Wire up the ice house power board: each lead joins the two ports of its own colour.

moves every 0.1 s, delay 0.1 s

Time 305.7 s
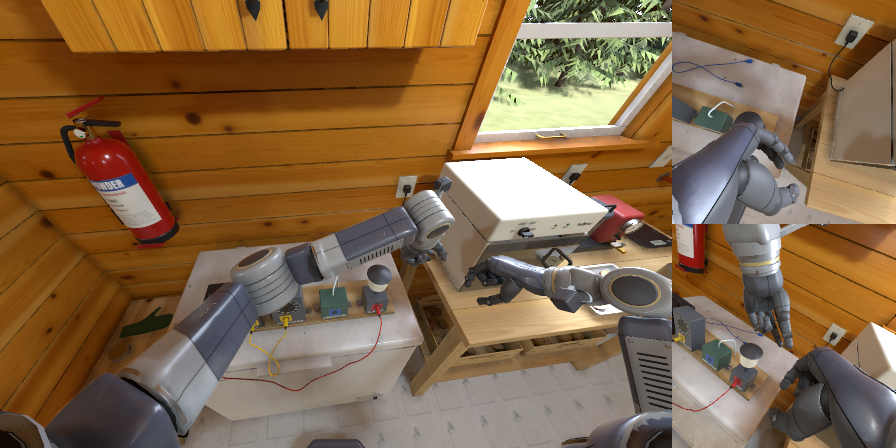C542 R580617324468595505466484593014t515527624i515568625m507544574r490540566l479539559e605615233 L563615348572570498552444436026t515474625i524433625m506432626r490460566l478461560e469586310 E500542

B512486564
B513485569
B513484573
B514484576
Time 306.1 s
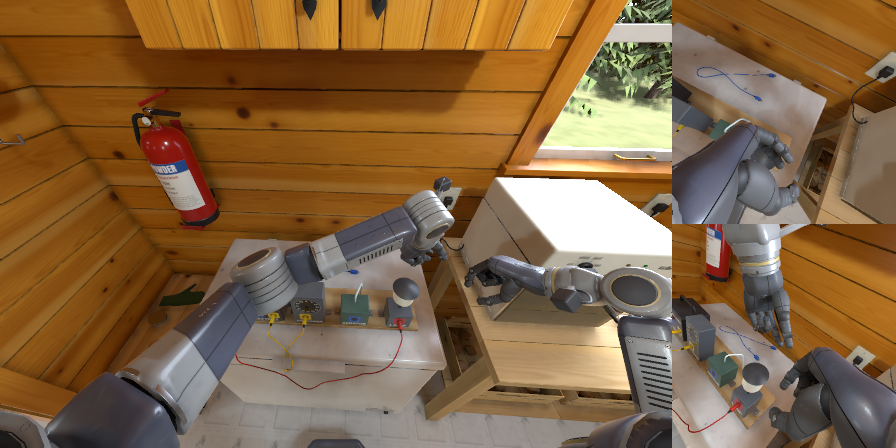C542 R579617324468595505466484593014t515527624i515568625m507544574r490540566l479539559e605615233 L563615348572569498552444436026t515474625i524433625m506432626r490460566l478461560e468586309 E500542

B515483578
B515483579
B514483579
B514484577
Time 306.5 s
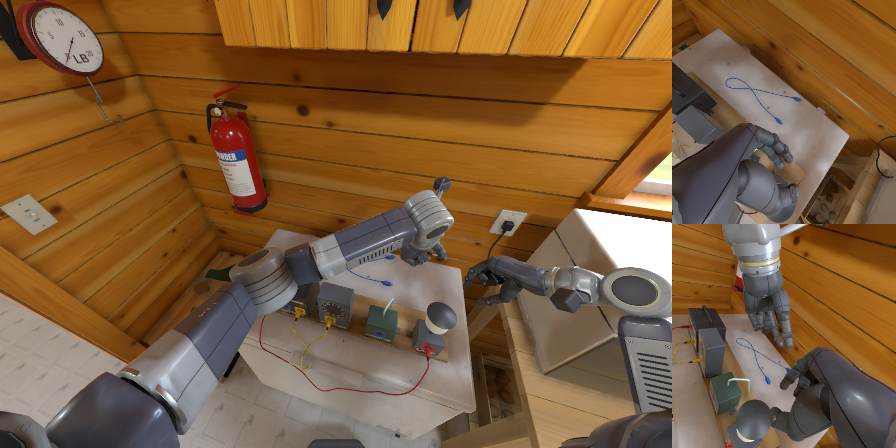C542 R579617324468595505466484593014t515527624i515568625m507544574r490540566l479539559e605615233 L563615348572569498552444436026t515474625i524433625m506432626r490460566l478461560e468586309 E500542

B514484573
B513485569
B512486564
B510488558
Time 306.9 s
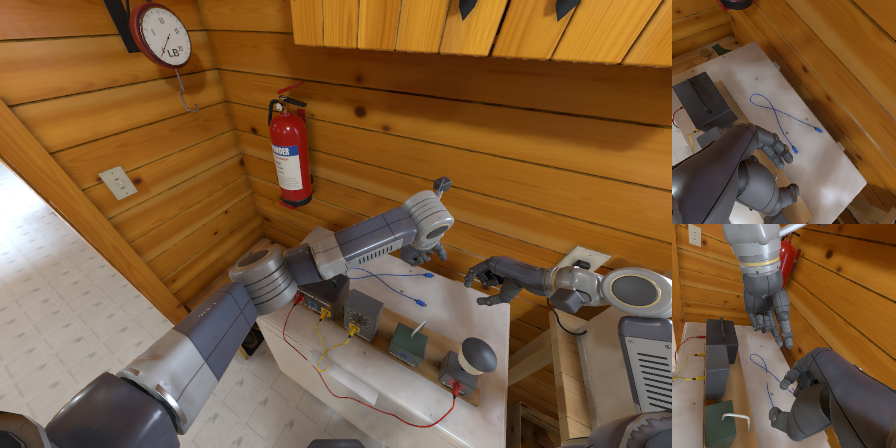C542 R579617323468595505466484593014t515527624i515568625m507544574r490540566l479539559e605615233 L563615347572569498552444436026t515474625i524433625m506432626r490460566l478461560e468586309 E500542

B509489550
B508490542
B506492534
B504495525
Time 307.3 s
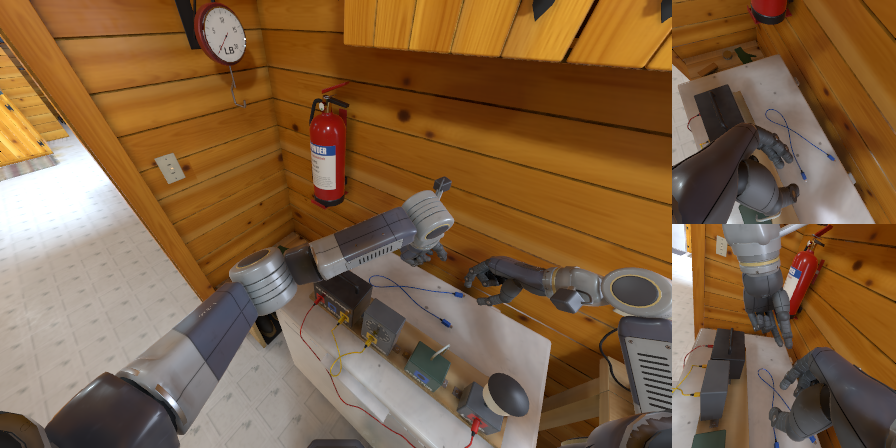C542 R579617323468595505466484593014t515527624i515568625m507544574r490540566l479539559e605615232 L563615347572569498552444436026t515474625i524433625m506432626r490460566l478461560e468586309 E500542

B502497515
hold
hold
hold
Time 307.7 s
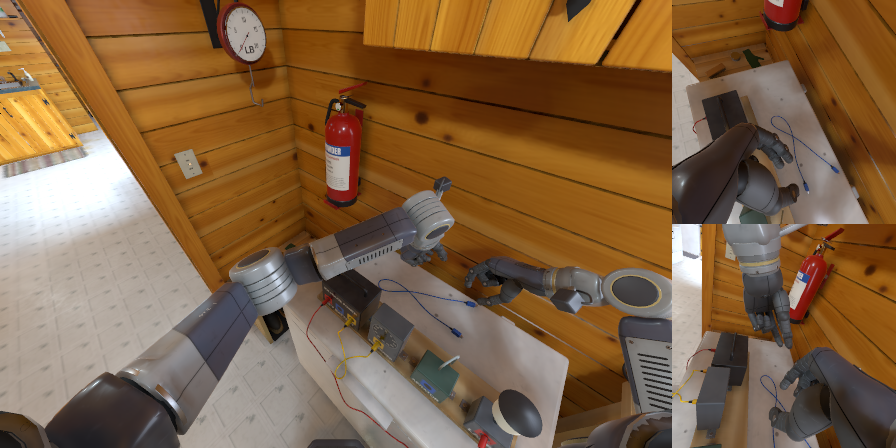C542 R579617323468595505466484593014t515527624i515568625m507544574r490540566l479539559e605615232 L563615347572569498552444436026t515474625i524433625m506432626r490460566l478461560e468586309 E500542

hold
hold
hold
R499502499 L499502499
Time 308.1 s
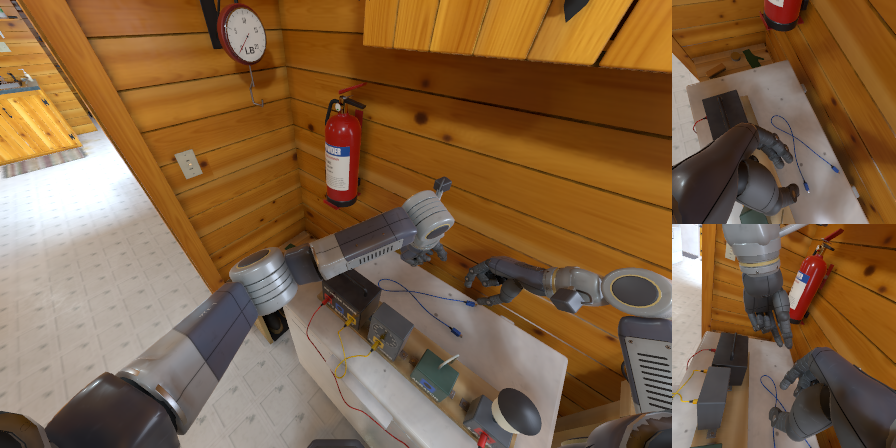C542 R579617323468595505466484593014t515527624i515568625m507544574r490540566l479539559e605615233 L563615348572570498552444436026t515474625i524433625m506432626r490460566l478461560e469586309 E500542

R499507498e500508501 L498507498e501508500
R499515498e501516501 L498515498e501516500
R499522499e500521501 L499522499e501522500
R499525499e498523500 L499525499e501523499
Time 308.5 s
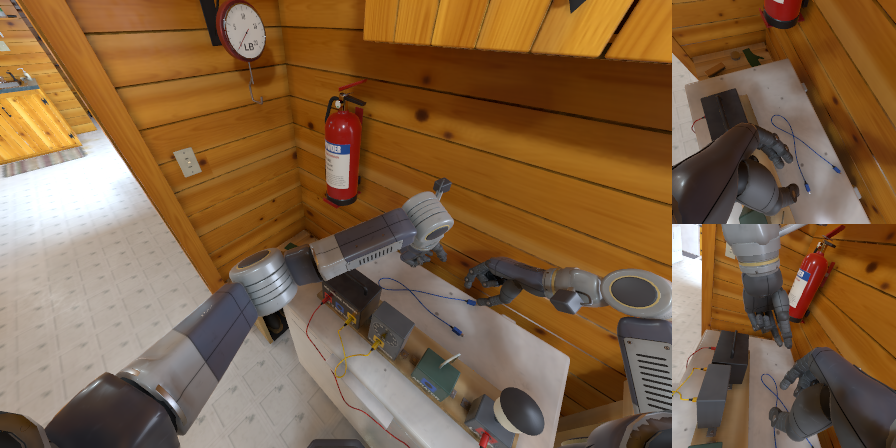C542 R580618323468595505466484593014t515527624i515568625m507544574r490540566l479539559e604615233 L563615348572570498552444436026t515474625i524433625m506432626r490460566l478461560e468586309 E500542

R499523499e498522500 L499523499e500522499
R499519499e501519501 L498519499e501519500
R498518498e501519501 L498519498e501519500
R498518498e501519501 L499518498e501519500
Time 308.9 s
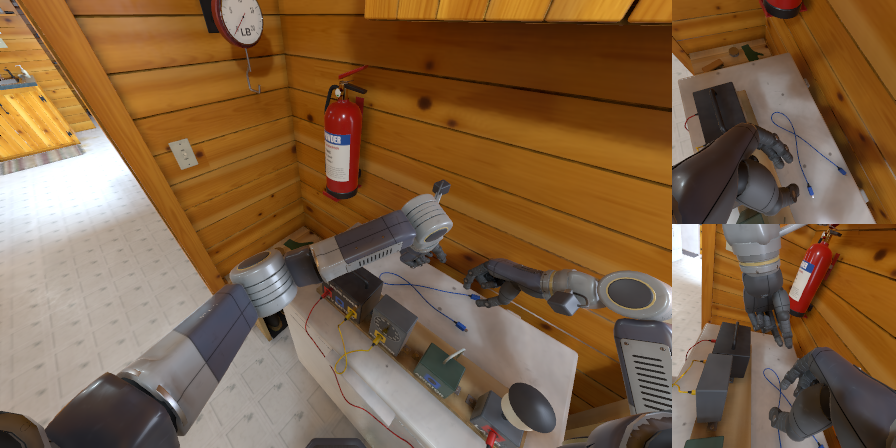C542 R580619323468595505466484593014t515527624i515568625m507544574r490540566l479539559e604616232 L563616348572569498552444436026t515474625i524433625m506432626r490460566l478461560e468587309 E500542

R499518499e501519501 L499518499e501519500
R499515499e503517502 L499515499e502517500
R499508499e505511503 L499508499e502512501
hold
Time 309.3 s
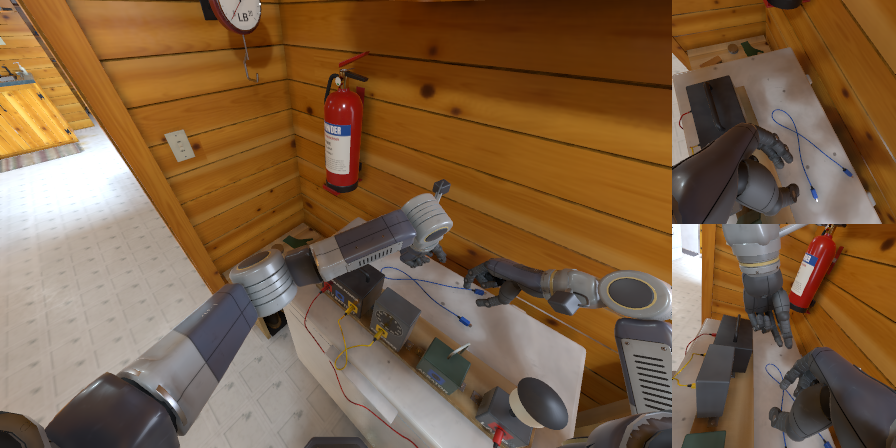C542 R580618323468595505466484593014t515527624i515568625m507544574r490540566l479539559e604616232 L563616348572569498552444436026t515474625i524433625m506432626r490460566l478461560e468587309 E500542

hold
hold
L498500498
hold
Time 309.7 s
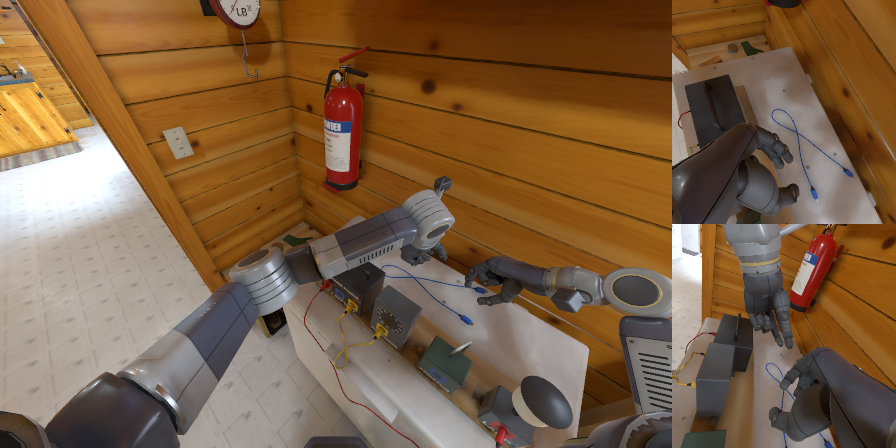C542 R579617323468595505466484593014t515527624i515568625m507544574r490540566l479539559e605615233 L563614348572569498552444436026t515474625i524433625m506432626r490460566l478461560e469586309 E500542

R499497499e500497501 L499497499e501496500
R499490499e500490501 L499490499e501490500
R499483499e500484501 L499483499e501483500
R498482498e500482501 L499482498e501482500
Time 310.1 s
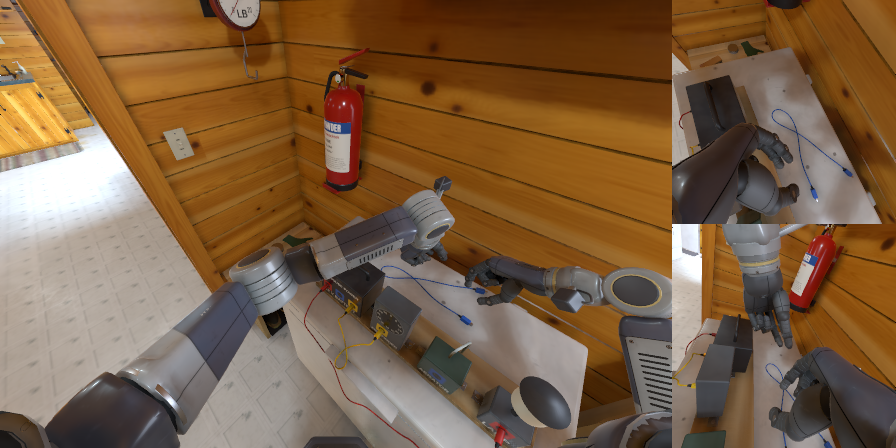C542 R580617323468595505466484593014t515527624i515568625m507544574r490540566l479539559e605615233 L563614348572569498552444436026t515474625i524433625m506432626r490460566l478461560e468586309 E500542

R498486498e500486500 L498486498e501486500
Re500494501
hold
L499500500
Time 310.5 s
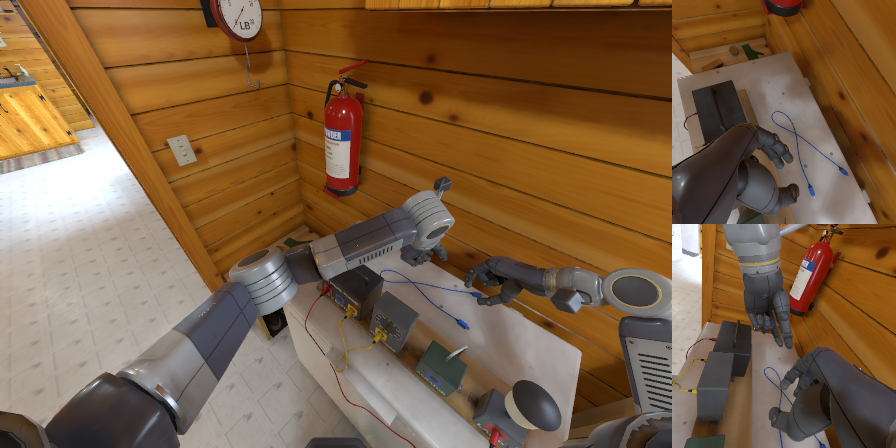C542 R579617323468595505466484593014t515527624i515568625m507544574r490540566l479539559e605615233 L563615347572569498552444436026t515474625i524433625m506432626r490460566l478461560e468586309 E500542

hold
hold
R508492506499503500500t500502500i500497500 L500498498502503501500
R519487514498507499500t500503500 L502498498504507502500
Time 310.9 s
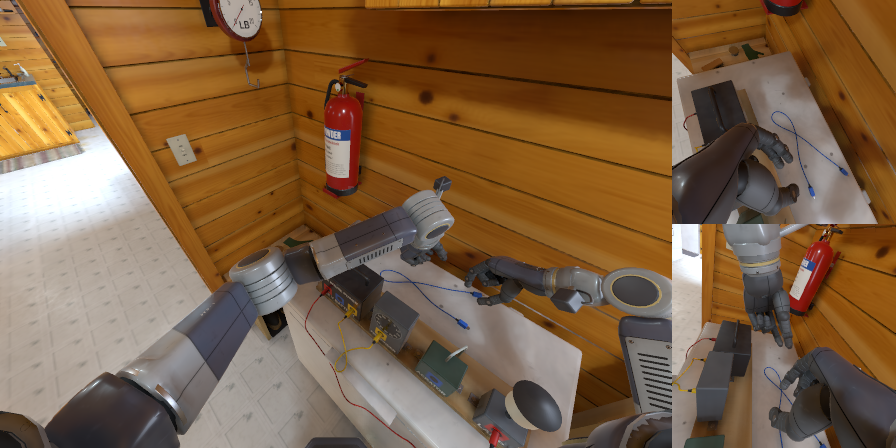C542 R579617323468595505466484593014t515527624i515568625m507544574r490540566l479539559e605615233 L563615348572569498552444436026t515474625i524433625m506432626r490460566l478461560e468586309 E500542

R530491521497512499500t500501500i500499500 L505498498506511503500
R537499527497515499500t500504499i500496499 L506498498507513504500
R540507529496516498500t501510497i502489497m500500497r500500497l500501498e511486514 L506498498508514504500
R539514528496516498500t500501500i500499500m499500500r500501500l501500500e509488514 L505498498508515504500
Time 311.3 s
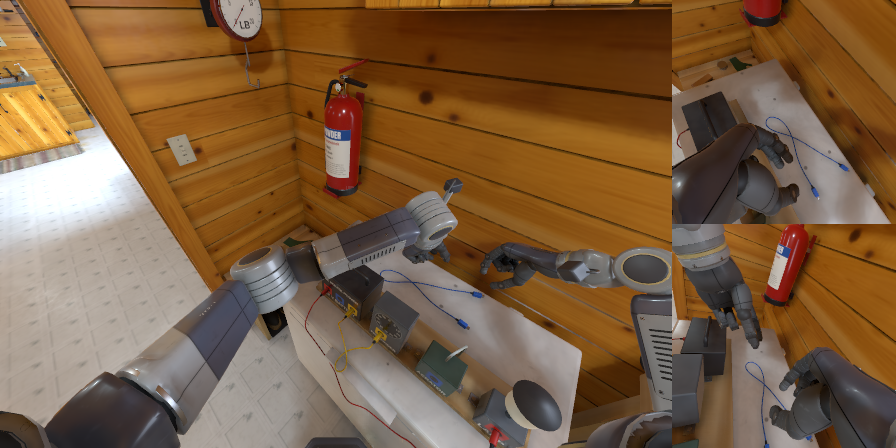C542 R592614333470595505481489598010t515529624i515565625m507544574r490540566l479539559e611609239 L565614347568573493544452424026t515474625i524433625m506432626r490460566l478461560e469585309 E500542

R537521526497515498500t501505499i501495499m500500499r500501499l500500499e504494513 L504498497508514504500
R534526525497515498500t499494502i498506502m500500502r500500502l500500501e501498514 L504497498507513504500
R532531523497514498500e499500514 L505497498507512504500
R530536521497513498500i499505501e498502515 L504498498506512504500
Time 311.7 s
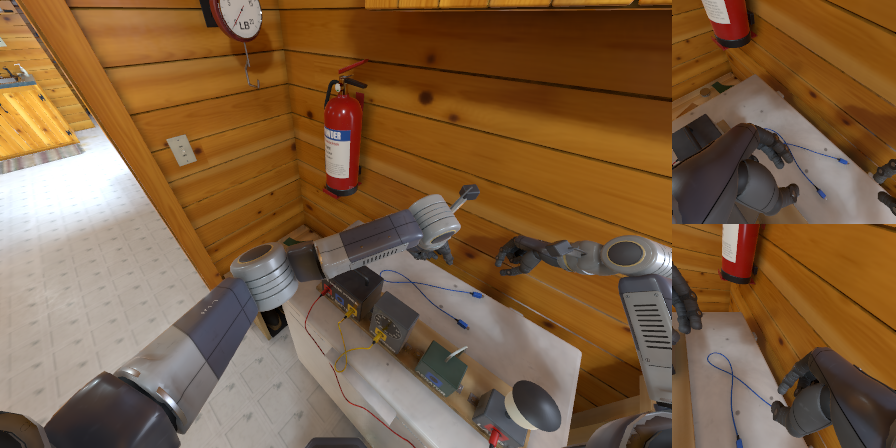C542 R609623345473596506504495600003t516534623i516560624m506544573r490541565l479539559e613605245 L567614346561578488529464411026t515474625i524433625m506432626r490460566l478461560e469583310 E500542

R527540519497511498500e496504515 L504498498505511503500
R524542517498510498500e494505515 L503498498505509502500
R521545515499509498500e493506515 L502498497505508502500
R518547513499508499500 L502498497504507502500
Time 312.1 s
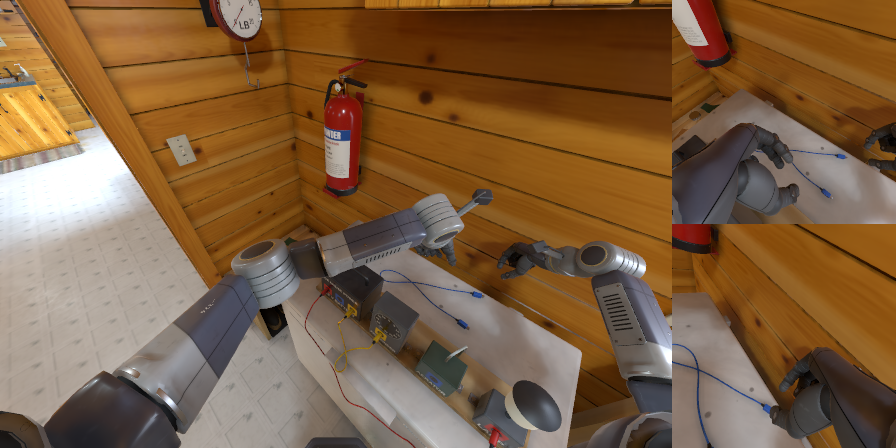C542 R622640354476597506521499598010t515529624i515565625m506544574r490540566l478539559e612606251 L569614346555583485515473405026t515474625i524433625m506432626r490460566l478461560e470582310 E500542

R515549511498507499500 L502498498503506502500
R513549509499506499500 L501498499503505501500
R510545507500504499500 L501499498502504501500
R507539505500503498500 L500499498502502501500
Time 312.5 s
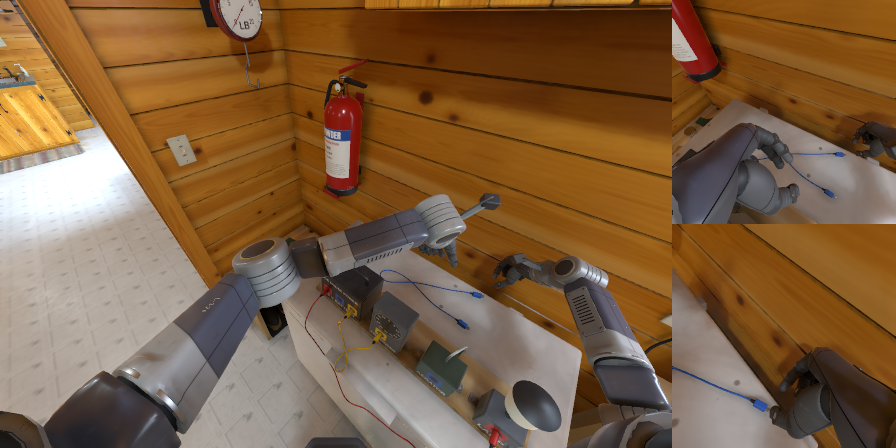C542 R630661360477597506532502595011t515529624i515565625m506544574r490540566l478539559e608609258 L571613346551585485507479403026t515474625i524433625m506432626r490460566l478461560e470581310 E500542

R503531502499502499500 L500499498501501500500
R502523500500502499500 L499499498501501500500
R501511500
R499502499
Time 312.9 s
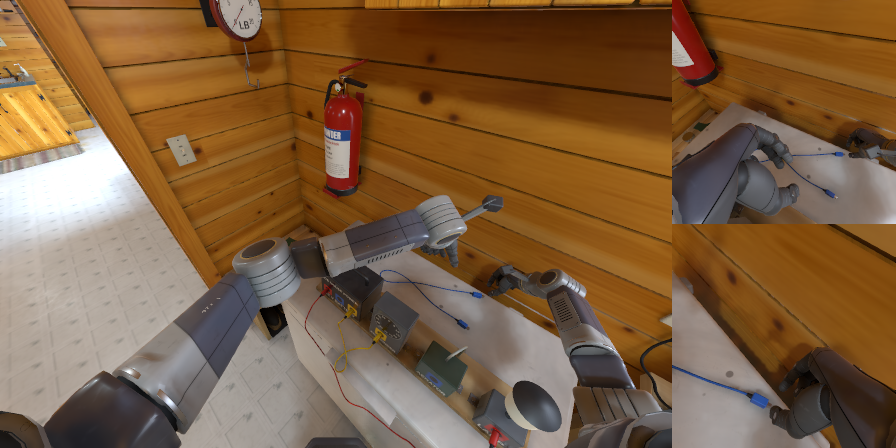C542 R632676362478597506535502594011t515529624i515565625m506544574r490540566l478539559e604611264 L571613345550586485504480402026t515474625i524433625m506432626r490460566l478461560e471581310 E500542

hold
hold
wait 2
R498499499
R497498499
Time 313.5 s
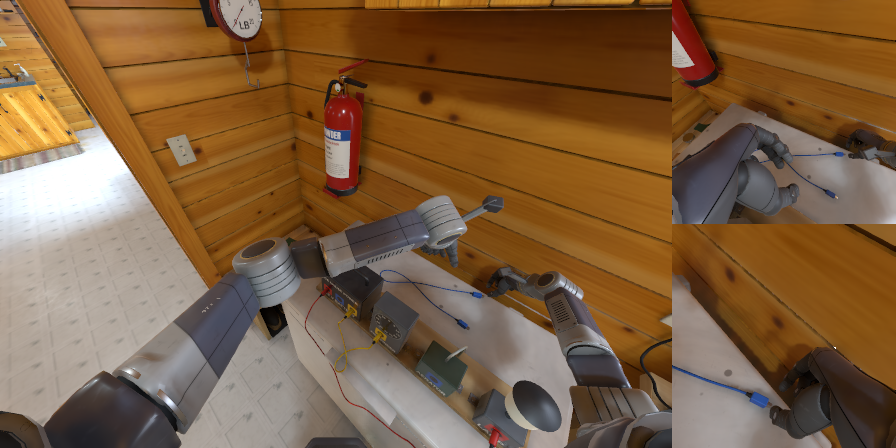C542 R633677362479597506535502594011t515529624i515565625m506544574r490540566l478539559e604611264 L571613345549586485504481402026t515474625i524433625m506432626r490460566l478461560e471581310 E500542

hold
hold
hold
R494507501e501498507
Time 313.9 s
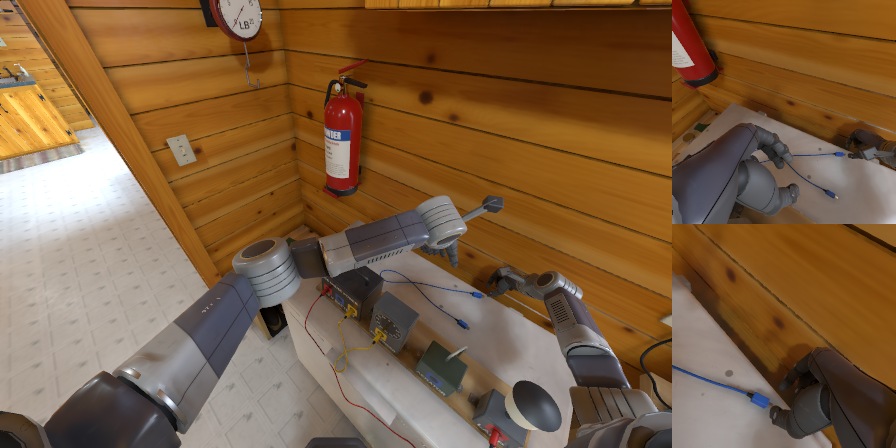C542 R632677362479597506535502594011t515529624i515565625m506544574r490540566l478539559e604612264 L571613345549586485504481402026t515474625i524433625m506432626r490460566l478461560e471581310 E500542

R490515504500499501500
R491516503
R494513501500500500500
R497511499
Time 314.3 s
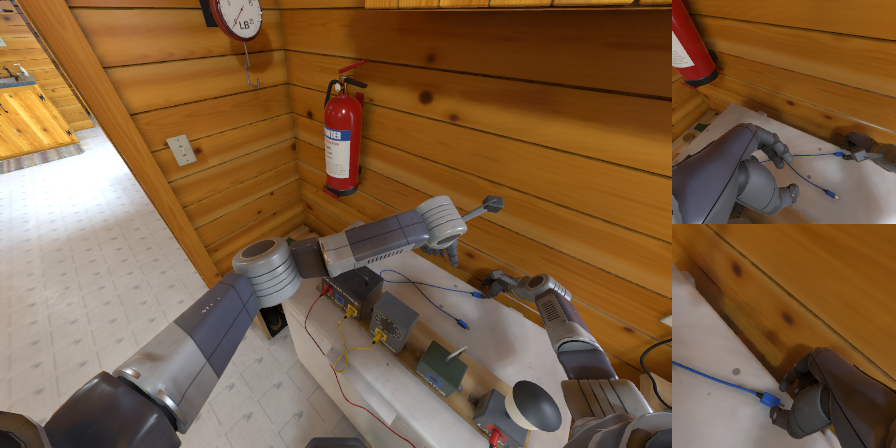C542 R629683364478597506534502594011t515529624i515565625m506544574r490540566l478539559e603611267 L571613345549586485504481402026t515474625i524433625m506432626r490460566l478461560e471581310 E500542

R499509498
R499506499
R499504499
hold
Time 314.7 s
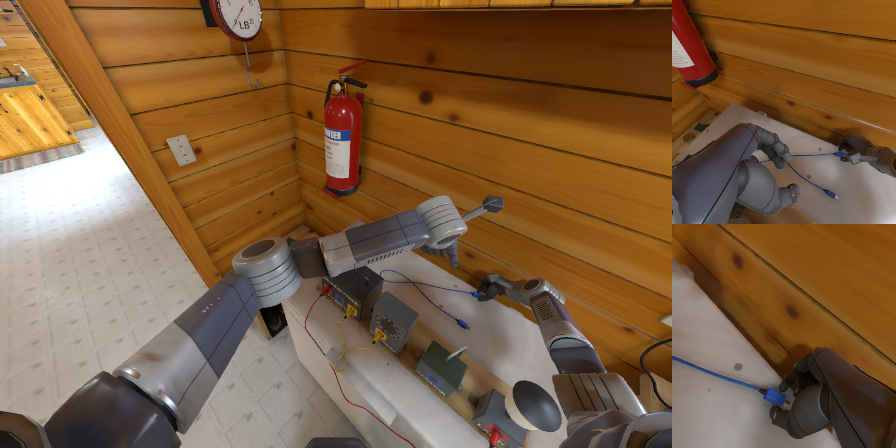C542 R629687364478597506535502594011t515529624i515565625m506544574r490540566l478539559e601612269 L571613345549586485504481402026t515474625i524433625m506432626r490460566l478461560e471581310 E500542

hold
hold
Rt500505500i500496500
hold
Rt500505500i500496500
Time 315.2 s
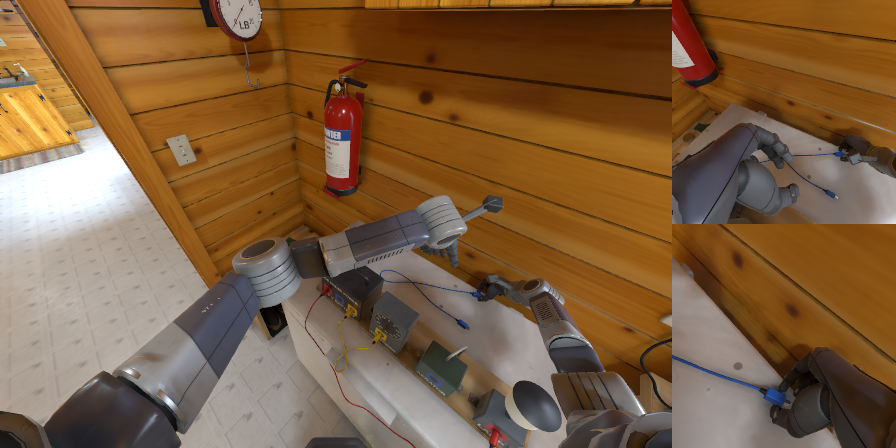C542 R629687364478597506535502594007t515531624i515563625m506544574r490540566l478539559e601612269 L571613345549586485504481402026t515474625i524433625m506432626r490460566l478461560e471581310 E500542

R498499499t500504500i500496500
Rt500504500i500496500
Rt501500500i500499500
Rt501507498i501494498m500500499r500500499
Rt501514495i502487495m500500497r500500497l501500497
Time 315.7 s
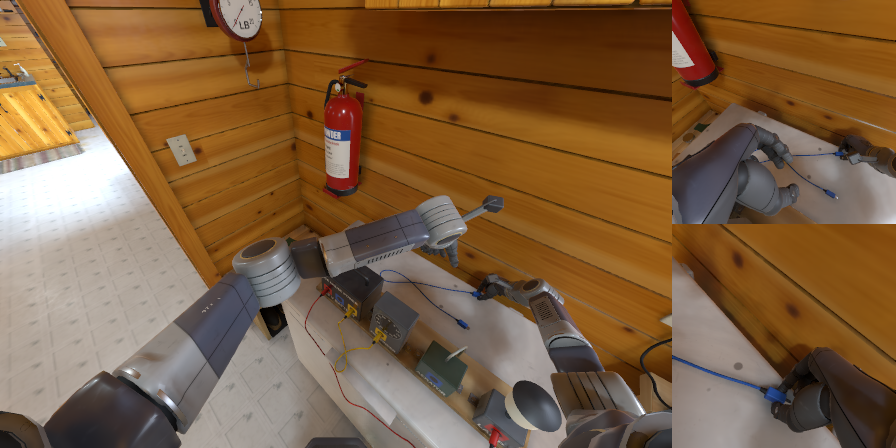C542 R629687364478597506535502594003t515534625i516560626m506544574r490540566l478539559e601612269 L571613345549586485504481402026t515474625i524433625m506432626r490460566l478461560e471581310 E500542

Rt502518493i503483493
Rm500500497r500500497
R499496498t502517494i503483494m500500497r500500497l500500498 L498499498499500500500
R499492498m500500497r500500497l500500498 L498499498498500499500
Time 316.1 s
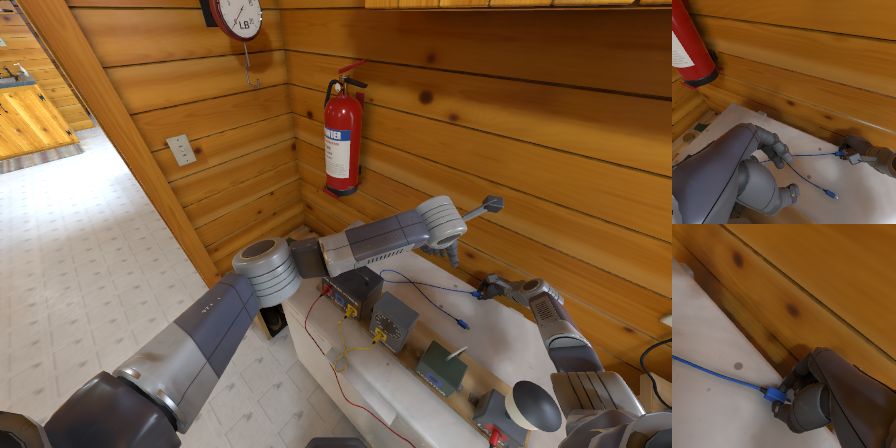C542 R629687364478597506535502594000t515536624i516558625m506544571r490540563l479539557e601612269 L571613345549586485504481402026t515474625i524433625m506432626r490460566l478461560e471581310 E500542

R498489498m500500497r500500497l500501498 L498499498498499499500
R498488498 L497499497497499499500
R497487497500499499500m500500497r500501497l500501498 L497499497497499499500
R495486496501498499500 L497499497497499499500
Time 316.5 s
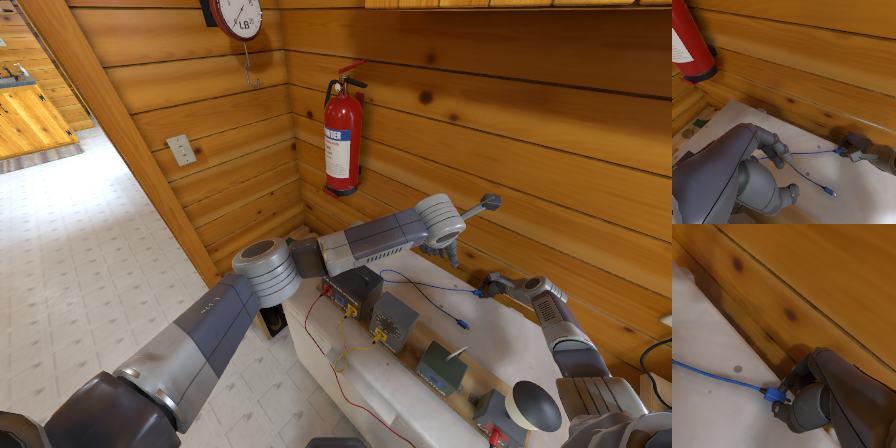C542 R629684364478597506535502594000t515536624i516558625m507544568r490540560l479540554e602612267 L571613345550585483505477403026t515474625i524433625m506432626r490460566l478461560e470581310 E500542

R491482493502496499500i503483493m500500497l500501498 L496499497496498499500
R487476491503494499500m500500497r499501498l500501498 L495499496495498499500
R482470487504491498500 L494499496493497498500
R476464483505488497500e503505472 L492499495491496497500
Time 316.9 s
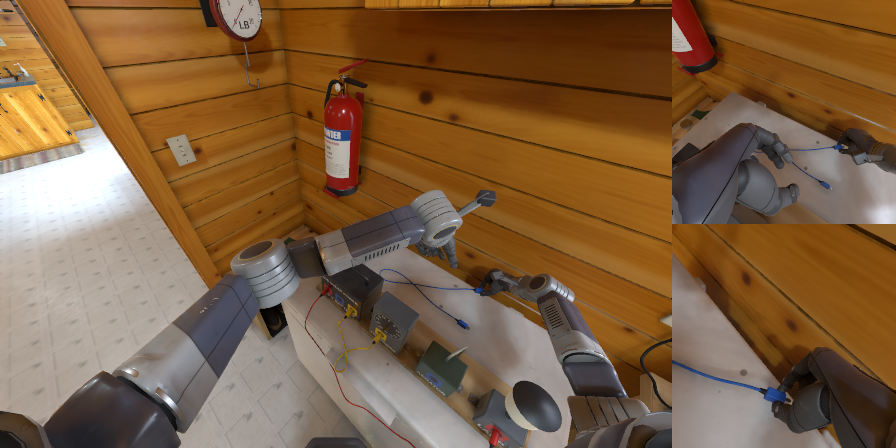C542 R626676361479598507529499596000t515536624i517558625m507544564r490541557l478541552e603614260 L570613344552583479507471405026t515474625i524433625m506432626r490460566l478461560e470582310 E500542

R473460480506485497500m500501499r500502499 L491499495489496497500
R471460479506484497500 L491499494489496497500
R470461479506483497500 L491499494489495497500e495502501
R470462480506483497500 L492499495489495497500e495501501
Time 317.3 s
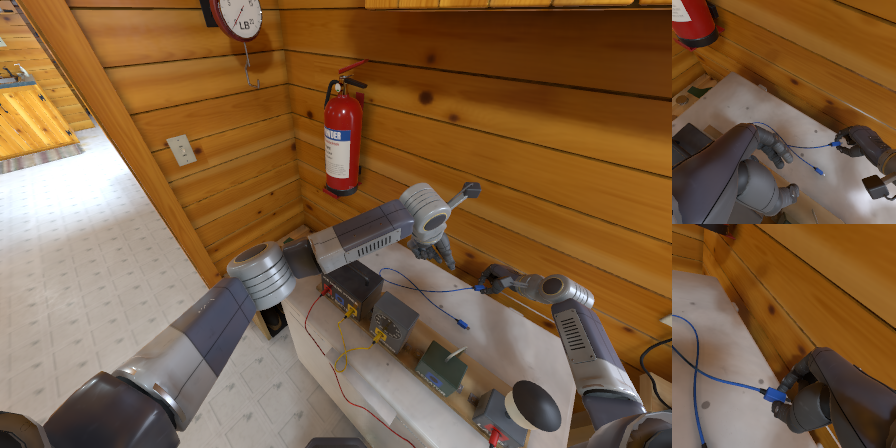C542 R615660354482598512509489599001t515536624i517558625m507545563r490543556l478542551e603617247 L567613342557576470511456411026t515474625i524433625m506432626r490460566l478461560e467584310 E500542

R471464480506483497500 L492499495489496497500
R471465479507483497500 L492499494489496497500
R471465479507483497500e501499486 L492499494489496497500
R471465479506483497500 L493500494489495497500
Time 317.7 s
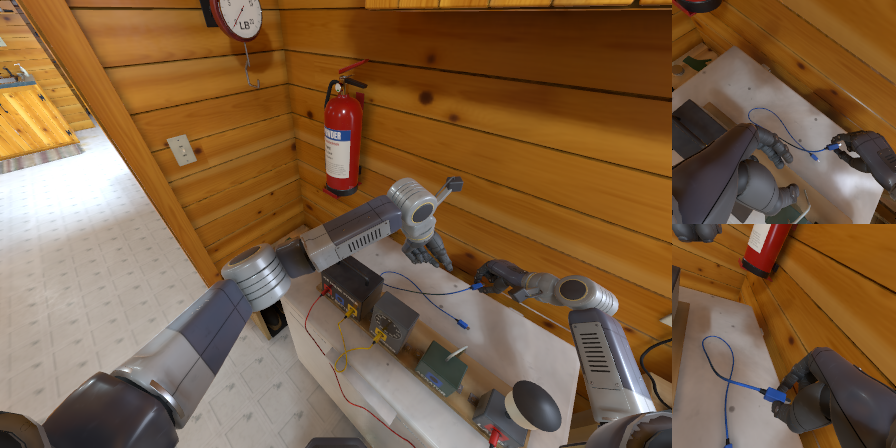C542 R603644345484597518483480596001t515536624i517558625m507545562r490543556l478542551e601619239 L564612339563568462515441421026t515474625i524433625m506432626r490460566l478461560e465585310 E500542

R471465479506483497500 L493500494488495497500
R471465479507483497500 L493499493488495496500
R471466479507483497500 L493501493487495496500
R471467480506483497500t503518493e508493496 L494501492487495496500
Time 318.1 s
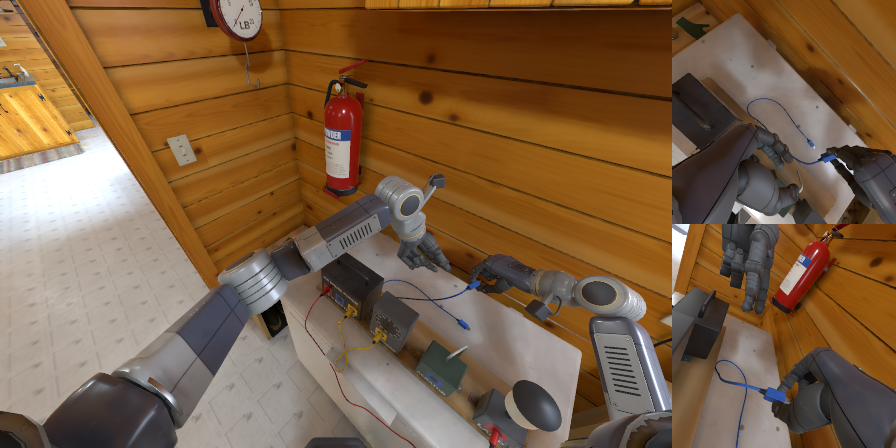C542 R591629337485596524459472587001t515536624i517558625m507545562r490543556l478542551e601618234 L562612337570557456517427434026t515474625i524433625m506432626r490460566l478461560e463589310 E500542

R474470482505485497500e509491498 L496500492488495497500
R478474484504488498500e507493500 L498500492489496497500
R484480488503492499500e505495501 L499501492489496497500
R490488492502495499500 L501503490489496497500
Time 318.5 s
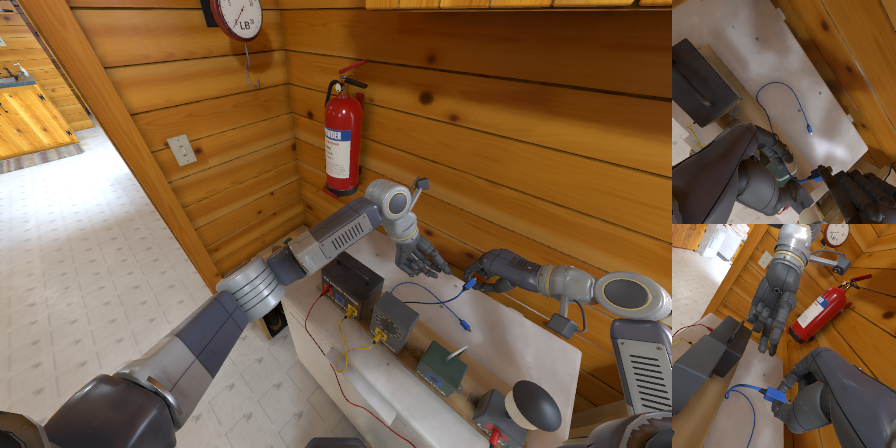C542 R580616329484595528440468573001t515536624i517558625m507545562r490543556l478542551e604616232 L561612334576544452517415450026t515474625i524433625m506432626r490460566l478461560e462592308 E500542

R494493496501497500500 L505502489489496497500
R497497498 L510503487489496497500
L510503489492497498500
hold
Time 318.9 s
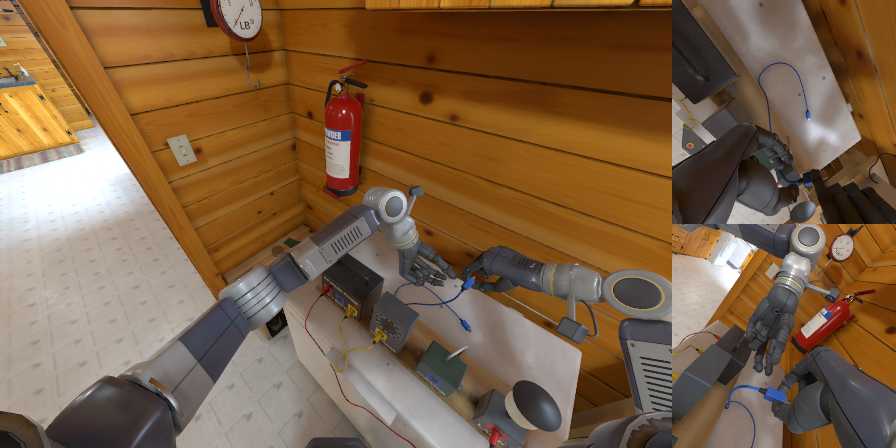C542 R577613327483594529436467569001t515536624i517558625m507545562r490543556l478542551e605615232 L564613329580532450516407466026t515474625i524433625m506432626r490460566l478461560e463596306 E500542

L500500498
R498499499
hold
R499497499 L498497499
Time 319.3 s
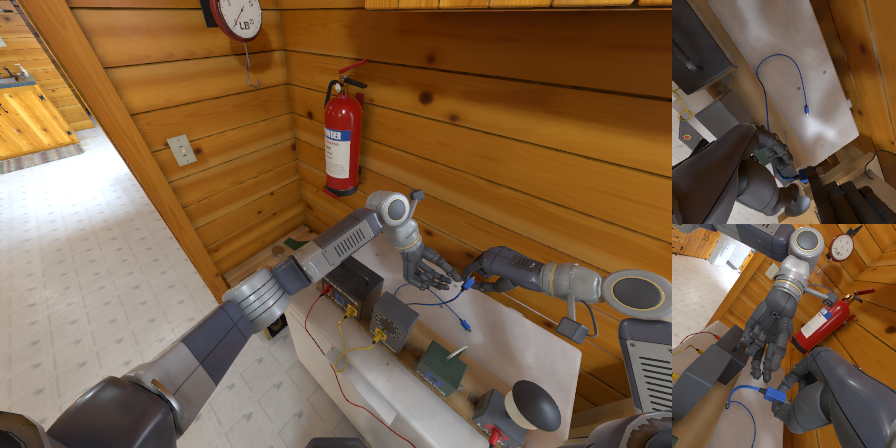C542 R577613327483594529436467569001t515536624i517558625m507545562r490543556l478542551e604615232 L565613328581530450516406469026t515474625i524433625m506432626r490460566l478461560e464596306 E500542

R499491499e501491501 L499491499e499490501
R499483499e501483500 L499483498e499482501
R499477498e502478501 L499477498e500478501
R498474498e503478503 L498474498e501478501
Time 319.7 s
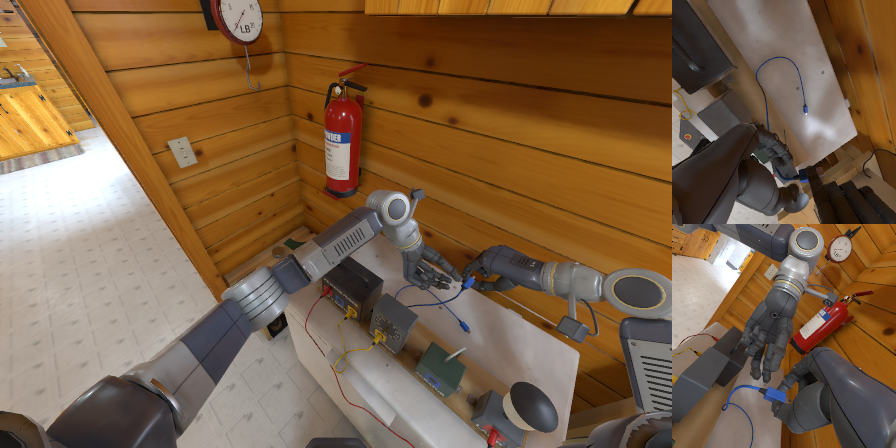C542 R577612327483594529436467569001t515536624i517558625m507545562r490543556l478542551e605615232 L565613328581530450516406469026t515474625i524433625m506432626r490460566l478461560e463596306 E500542

R498476499e502478503 L498475499e501478501
R499479499t503517494e501479501 L499479499e501479500
R499480499e500480500 L499480499e501480500
R499480499e500480500 L499481499e500480500
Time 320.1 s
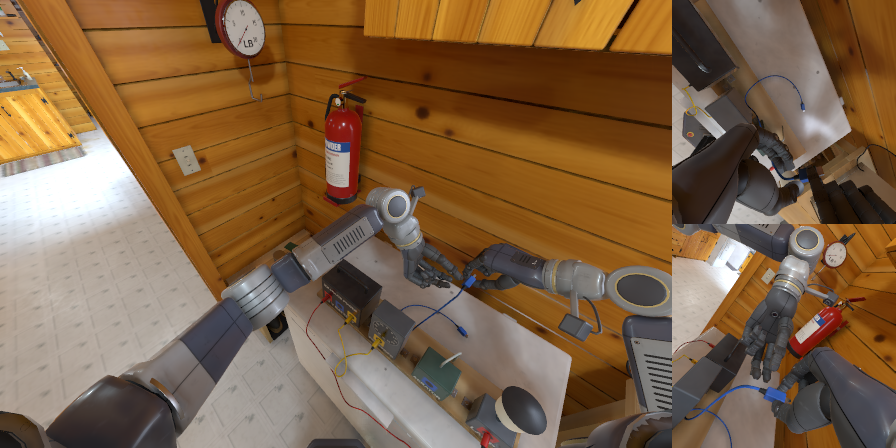C542 R577611328483594529436467569001t515536624i517558625m507545562r490543556l478542551e606614233 L565611328581530450516406469026t515474625i524433625m506432626r490460566l478461560e464595307 E500542

R499483498e498482500 L499483499e500481499
R499490498e496487499 L499490499e500486499
L499496498
hold
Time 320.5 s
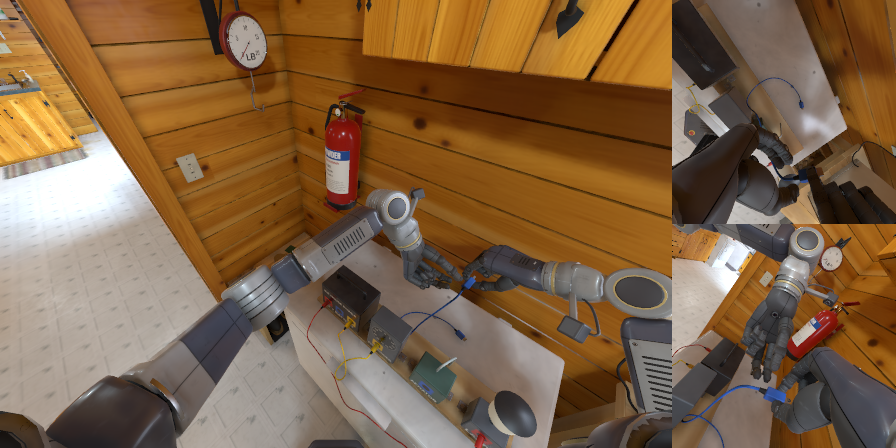C542 R577612327483594529436467569001t516536624i517558625m507545562r490543556l478542551e605615232 L565613329581530450516406469026t515474625i524433625m506432626r490460566l478461560e463596306 E500542

hold
R499498499
hold
hold
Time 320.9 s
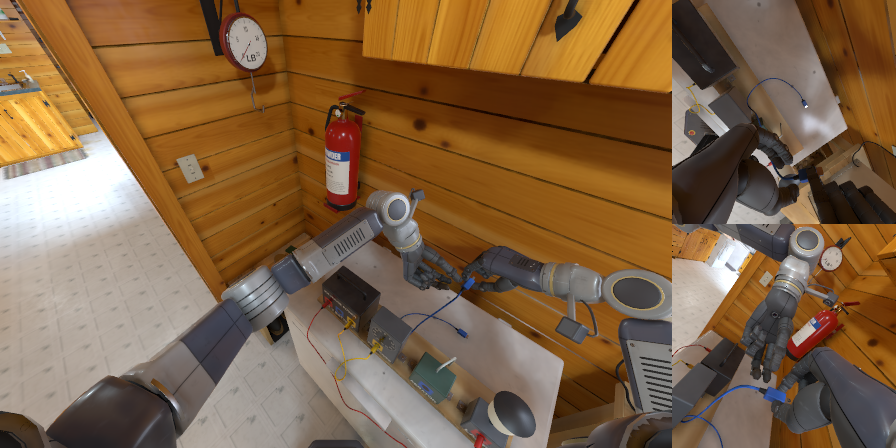C542 R577613327483594529436467569001t516536624i517558625m507545562r490543556l478542551e605615232 L565613328581530450516406469026t515474625i524433625m506432626r490460566l478461560e463596306 E500542

hold
B501503496
B504510483
B509520466
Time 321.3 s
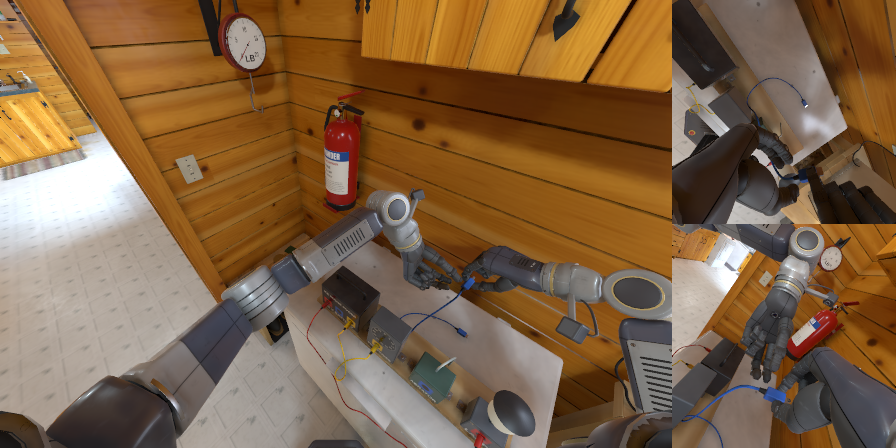C542 R577613327482594529436467569001t516536624i517558625m507545562r490543556l478542551e605615233 L565613329581530450516406469026t515474625i524433625m506432626r490460566l478461560e463596306 E500542

B513530451
B516536441
L494499500 B517538438
B516536440
